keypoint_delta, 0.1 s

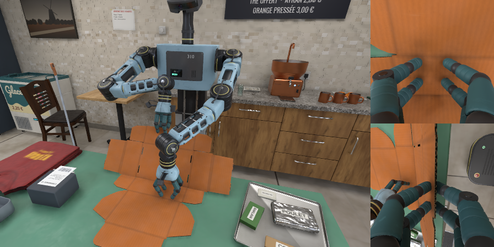R -101 396 792, -8 95 -30, 24 31 92, 0, tips 19 -7 130, 19 6 131, -19 6 131, -19 -8 131. L -59 566 584, 0 100 1, -97 0 25, 30, tips 18 23 131, 19 -23 131, -19 -23 131, -19 23 131. Base. Camera 1364, 1 41 91, 100 -2 0

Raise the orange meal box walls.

R513543548495493484494496483t500510495i500481489m500481489r500519490 L501509500496501499505501498t501500500i500500500m500502500r500503501 B500500500
